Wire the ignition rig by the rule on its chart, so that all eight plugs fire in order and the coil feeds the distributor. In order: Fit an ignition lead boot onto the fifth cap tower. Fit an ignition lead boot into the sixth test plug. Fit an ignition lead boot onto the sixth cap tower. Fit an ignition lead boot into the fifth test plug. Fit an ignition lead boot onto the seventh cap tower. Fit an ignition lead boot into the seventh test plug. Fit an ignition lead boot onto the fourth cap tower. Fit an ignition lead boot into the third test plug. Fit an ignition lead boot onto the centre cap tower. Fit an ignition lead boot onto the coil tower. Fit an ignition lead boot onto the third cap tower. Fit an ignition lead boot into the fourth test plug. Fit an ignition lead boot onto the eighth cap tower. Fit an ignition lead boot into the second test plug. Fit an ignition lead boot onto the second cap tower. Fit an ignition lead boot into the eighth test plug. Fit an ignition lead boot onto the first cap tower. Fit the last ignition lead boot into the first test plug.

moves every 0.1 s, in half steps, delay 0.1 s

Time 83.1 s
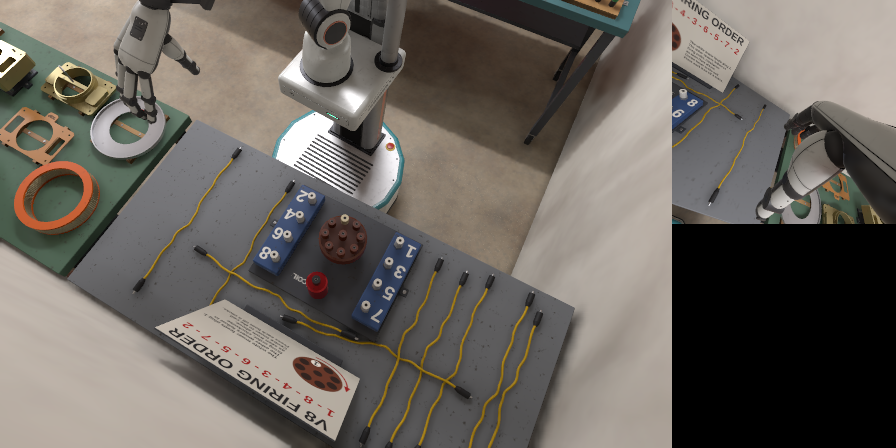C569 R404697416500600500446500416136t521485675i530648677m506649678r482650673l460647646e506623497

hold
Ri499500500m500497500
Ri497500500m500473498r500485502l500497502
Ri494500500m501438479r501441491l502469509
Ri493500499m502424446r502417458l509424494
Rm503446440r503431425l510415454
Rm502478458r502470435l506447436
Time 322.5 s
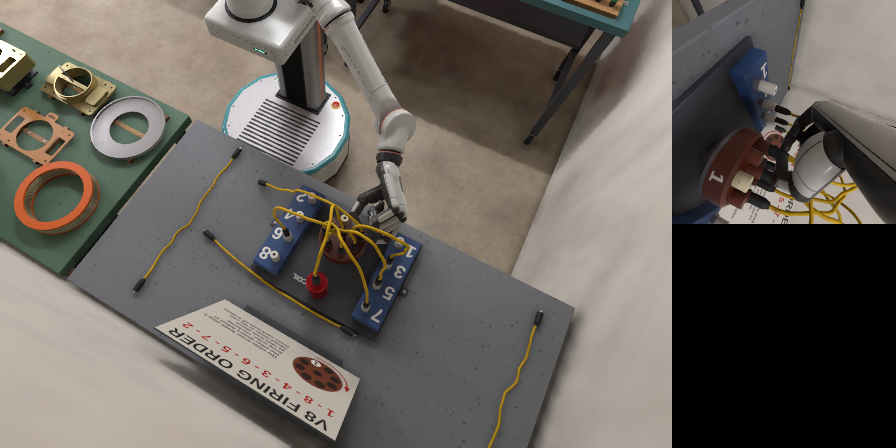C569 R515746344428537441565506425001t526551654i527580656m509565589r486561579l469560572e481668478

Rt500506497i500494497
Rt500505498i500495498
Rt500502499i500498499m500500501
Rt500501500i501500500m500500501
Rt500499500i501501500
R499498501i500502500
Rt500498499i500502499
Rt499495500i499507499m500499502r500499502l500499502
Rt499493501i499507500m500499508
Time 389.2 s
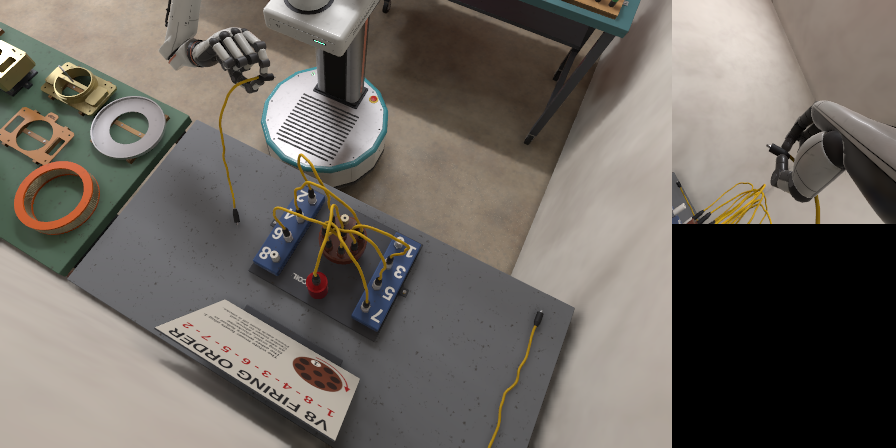C569 R459690422561515422542410515001t526550654i526581656m509564589r485562579l469559572e447625515

R518378465499540469500
R514388461502542474500
R509404457506544481500
R508430459508546494500
R511458461510546507500
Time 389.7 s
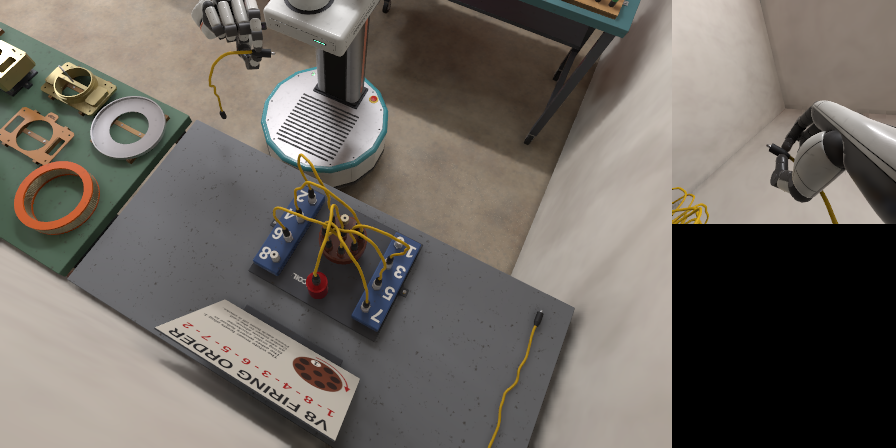C569 R461660410529508405524403499001t527550654i526581656m509564589r485562579l469559572e468613535

R514492467508544524500
R517520469503540538500
R521560474495532541500
R526592475492522536500
R529616475497512527500
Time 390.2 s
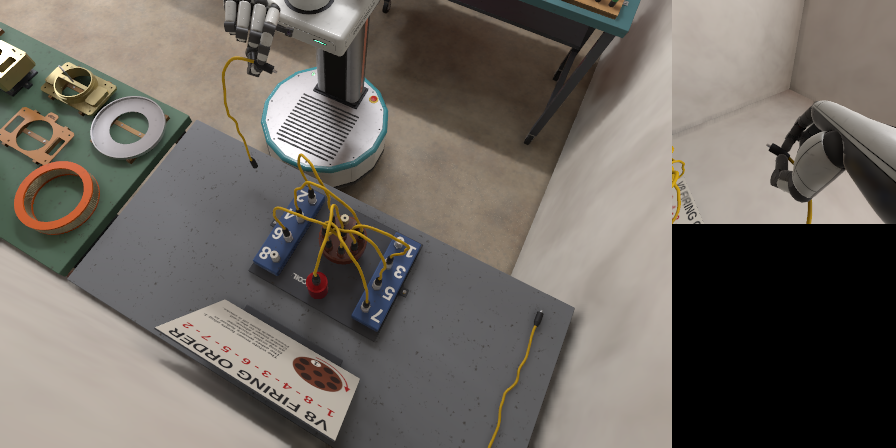C569 R463664401494513401544411486001t527550654i526581656m509564589r485562579l469559572e473611539

R537620474505502518500t500514493i503488493
R552608464515498522500t499512494i502489494m500500499
R567594453526498531500t500514493i502487493
R578582447533498538500t500516493i502486493
R584576444536498544500
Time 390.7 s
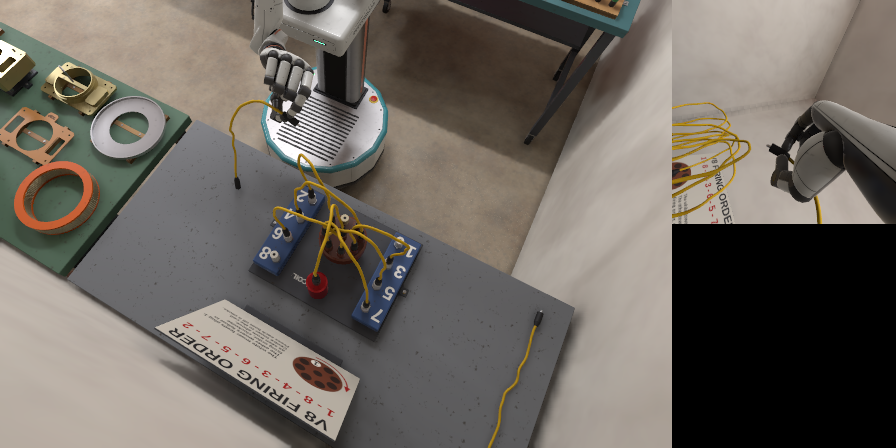C569 R477697390484519403567430475001t526550654i526581656m509564588r485562579l469559572e473618516

R584570444537498545500
R585572442539498546500m500500501
R586572441537498545500
R584572441536498544500
R578572441531496537500
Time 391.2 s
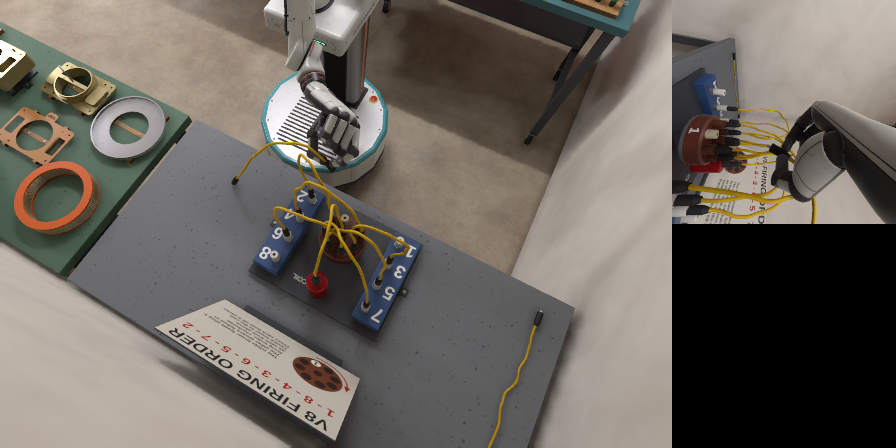C569 R498717374473538412587471460000t526551654i526581656m509564589r485562579l469559572e481621511

R571572440525496529500
R549566447518498516500
R528554455509498505500
R508534464
R497518476
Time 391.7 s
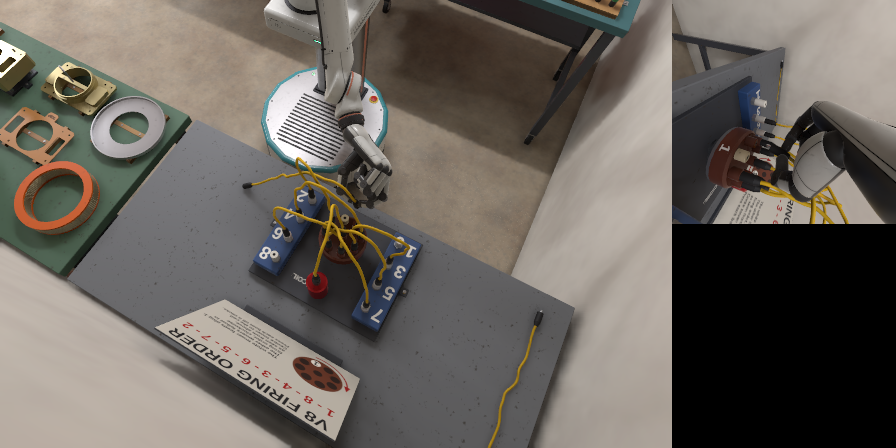C569 R513739358463548420591501458000t526551654i526581656m509564589r485562579l469559572e491634494

R495504490499498499500
Rt500513493i503487493
Rt500509496i502491496m500500499
hold
Rt499506497i500494497
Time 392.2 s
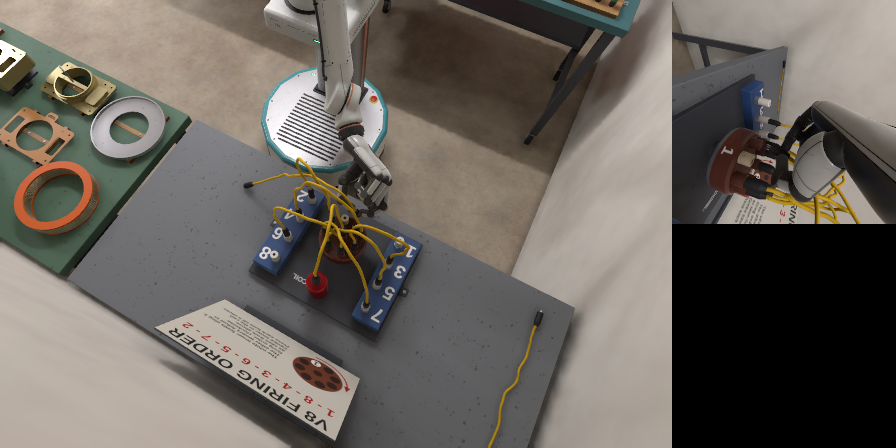C569 R513740355464547420591500459001t526550654i526581656m509564589r485562579l469559572e490635492

Rt499508496i501492496
R497496503t499507497i501494497
hold
R497496503
hold
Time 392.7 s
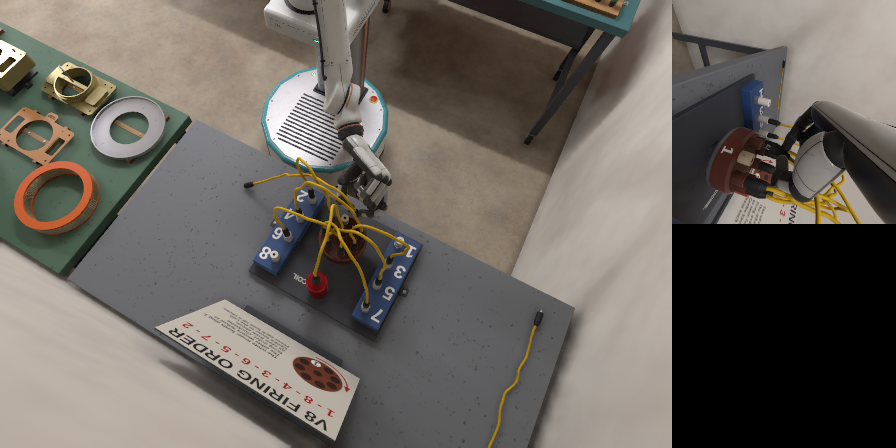C569 R513740355464547420591500459001t526550655i526581657m509564588r485562579l469559572e490635492

hold
hold
hold
hold
hold
hold
